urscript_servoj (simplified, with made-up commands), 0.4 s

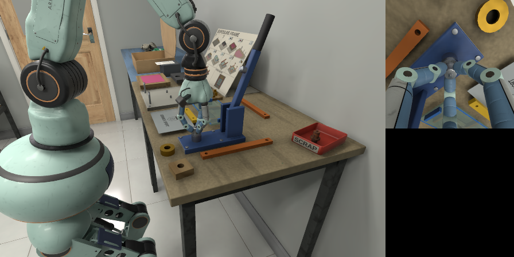R joints 21 5 128 6 38 -132, 313 -126 62, -1 0 -100, -28 96 1, 11, tips 0 -13 146, 12 7 146, -12 7 146. Torso joints 219. Base. Camera 117 -672 374, 28 83 -48, 94 -33 -3
servoj([0.3686, 0.0950, 2.2267, 0.1031, 0.6697, -2.2982])
rq_move(236)
set_thumb([0.000, -0.013, 0.146])
set_index([0.012, 0.007, 0.146])
set_middle([-0.012, 0.007, 0.146])
set_torso([0.219])
set_base([0.000, 0.000, 0.0000])

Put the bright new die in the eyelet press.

servoj([0.3697, 0.0775, 2.2200, 0.1001, 0.6936, -2.2977])
rq_move(216)
set_thumb([0.000, -0.022, 0.146])
set_index([0.020, 0.011, 0.146])
set_middle([-0.020, 0.012, 0.146])
